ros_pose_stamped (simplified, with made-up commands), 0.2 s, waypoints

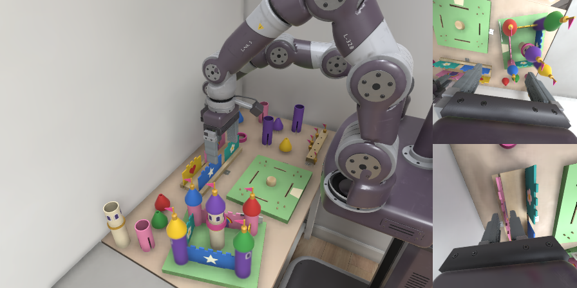R 598 -85 95, 1 0 -100, -100 0 -1, 24. L 391 201 306, 0 0 -100, 0 100 0, 94. Base. Camera 62 745 784, 44 -68 -59, -86 -52 -3
right_pose: {position: {x: 0.5984, y: -0.0851, z: 0.0951}, orientation: {x: -0.707, y: 0.707, z: -0.005, w: 0.002}}
right_gripper: {position: 0.0239}
left_pose: {position: {x: 0.3906, y: 0.2011, z: 0.3062}, orientation: {x: 0.000, y: -1.000, z: 0.000, w: 0.001}}
left_gripper: {position: 0.0940}
base: {forward: 0.0000, left: 0.0000, turn_left: 0.000}

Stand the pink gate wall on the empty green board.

right_pose: {position: {x: 0.5985, y: -0.0849, z: 0.0765}, orientation: {x: -0.707, y: 0.707, z: -0.005, w: 0.002}}
left_pose: {position: {x: 0.3906, y: 0.2010, z: 0.3060}, orientation: {x: 0.000, y: -1.000, z: 0.000, w: 0.000}}
base: {forward: -0.0003, left: -0.0002, turn_left: 0.001}
